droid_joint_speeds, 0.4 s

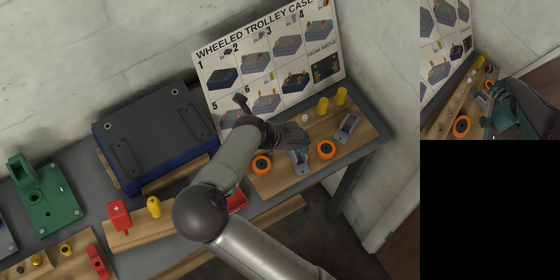R joints -51 59 -53 102 12 34 81, 532 -12 887, 0 0 -100, 26 -97 0, 52, tips 15 14 124, 21 81 125, 4 80 125, -12 81 122, -27 83 109. Torso joints 716. Base. Camera -82 262 2330, 42 -6 -91, -17 -99 -1

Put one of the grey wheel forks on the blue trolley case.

[0.29, 0.26, 0.11, -0.14, 0.12, -0.06, 0.07, 0.46, 0.000, 0.000, 0.000, 0.000, 0.000, 0.000, 0.000, 0.000, 0.000, 0.000, 0.000, 0.000, 0.000, 0.000, 0.000, 0.000, 0.000, 0.000, 0.000]
